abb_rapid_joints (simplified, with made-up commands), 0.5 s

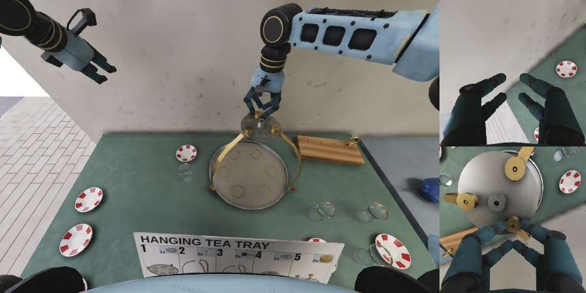R joints 118 25 -116 78 117 -84 -17, 538 -129 299, 0 0 -100, 46 89 0, 18, tips 18 -17 131, 19 17 131, -19 6 127, -19 -6 127. L joints 102 67 -78 103 77 -79 81, 580 327 409, 64 0 -77, -54 -71 -45, 21, tips 19 18 131, 19 -18 131, -19 -18 131, -19 18 131. Torso joints 682. Base. Head 0 52. Camera 130 1 635, 61 0 -79, 0 -100 0
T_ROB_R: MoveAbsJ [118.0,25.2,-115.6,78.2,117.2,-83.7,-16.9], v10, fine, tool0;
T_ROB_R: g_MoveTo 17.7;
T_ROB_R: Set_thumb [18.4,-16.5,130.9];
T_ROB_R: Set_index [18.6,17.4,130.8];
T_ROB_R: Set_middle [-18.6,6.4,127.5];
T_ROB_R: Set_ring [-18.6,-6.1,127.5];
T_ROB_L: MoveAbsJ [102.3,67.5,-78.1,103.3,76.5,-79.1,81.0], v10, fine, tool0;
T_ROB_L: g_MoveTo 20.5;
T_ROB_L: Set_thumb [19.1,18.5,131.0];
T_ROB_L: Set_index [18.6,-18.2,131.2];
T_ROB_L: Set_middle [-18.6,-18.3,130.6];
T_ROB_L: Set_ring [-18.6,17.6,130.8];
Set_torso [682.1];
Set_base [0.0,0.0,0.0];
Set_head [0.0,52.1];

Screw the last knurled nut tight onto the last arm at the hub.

T_ROB_R: MoveAbsJ [121.1,26.3,-119.4,81.0,119.7,-81.6,15.8], v40, fine, tool0;
T_ROB_R: g_MoveTo 2.9;
T_ROB_R: Set_thumb [18.4,-8.5,128.9];
T_ROB_R: Set_index [18.6,6.6,126.8];
T_ROB_R: Set_middle [-18.6,6.7,128.4];
T_ROB_R: Set_ring [-18.6,-7.4,127.4];
T_ROB_L: MoveAbsJ [102.3,67.4,-78.1,103.3,76.5,-79.1,81.0], v10, fine, tool0;
T_ROB_L: g_MoveTo 20.7;
T_ROB_L: Set_thumb [19.1,18.6,131.1];
T_ROB_L: Set_index [18.6,-18.9,131.3];
T_ROB_L: Set_middle [-18.6,-18.9,130.6];
T_ROB_L: Set_ring [-18.6,17.6,130.9];
